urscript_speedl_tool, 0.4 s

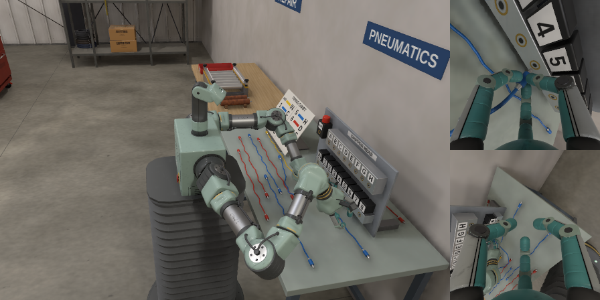R 425 782 860, 60 79 13, -77 61 -16, 31, tips 0 -24 147, 20 12 146, -20 12 146. L 563 1020 1297, 78 60 16, 59 -80 12, 9, tips 0 10 142, 13 -5 144, -13 -5 144. Base. Camera 1112, 2 52 85, 100 -4 0

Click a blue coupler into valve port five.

speedl(in_tool([0.000, 0.000, 0.000, 0.00, 0.00, 0.00]), a=5) # right
rq_move(199) # right
set_thumb([0.000, 0.000, 0.000]) # right
set_index([0.000, 0.000, 0.000]) # right
set_middle([0.000, 0.000, 0.000]) # right
speedl(in_tool([-0.001, 0.017, 0.024, 0.00, 0.00, 0.00]), a=5) # left
rq_move(255) # left
set_thumb([0.000, 0.000, 0.000]) # left
set_index([0.000, 0.000, 0.000]) # left
set_middle([0.000, 0.000, 0.000]) # left
set_base([0.000, 0.000, 0.000])
